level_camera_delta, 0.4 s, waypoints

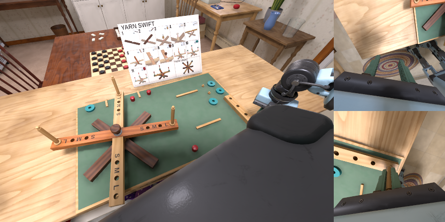R 366 443 316, -1 100 1, 79 1 -61, 11. L -459 245 7, 0 100 0, 99 0 -16, 50. Base. Head -30 51. Camera 1310, 0 78 62, 100 0 0

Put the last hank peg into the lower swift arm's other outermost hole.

R500471500500500500489 L500500500 B500500500
